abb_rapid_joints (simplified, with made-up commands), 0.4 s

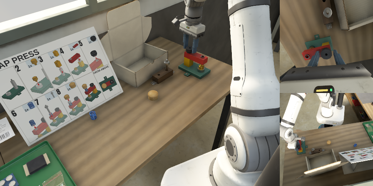R joints 16 30 90 0 60 62, 608 -162 110, 0 0 -100, 98 19 0, 47. Torso joints 424. Camera -126 335 593, 72 -23 -65, -36 -93 -7
MoveAbsJ [16.5,29.6,89.9,0.0,60.5,62.4], v10, fine, tool0;
g_MoveTo 47.2;
Set_torso [423.6];

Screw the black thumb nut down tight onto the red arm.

g_MoveTo 24.2;
